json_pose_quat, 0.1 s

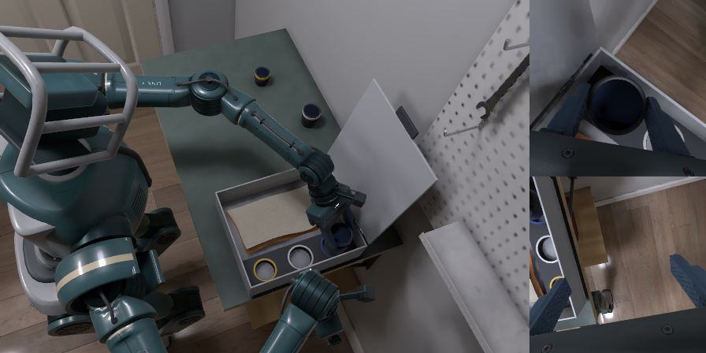R 407 -386 207, 26 1 -97, 0 -100 -1, 110. L 557 -222 95, 24 -51 -82, -91 -42 -1, 59. Base. Camera 164 -510 1119, 24 42 -87, 93 -36 7
{"right": {"position": [0.407, -0.386, 0.207], "rotation": [0.004, -0.992, 0.003, -0.130], "gripper": 0.110}, "left": {"position": [0.557, -0.222, 0.095], "rotation": [0.157, 0.805, -0.514, 0.252], "gripper": 0.059}, "base": [0.000, 0.000, 0.000]}

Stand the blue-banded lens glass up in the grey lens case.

{"right": {"position": [0.406, -0.386, 0.207]}, "left": {"position": [0.556, -0.221, 0.094], "gripper": 0.047}}
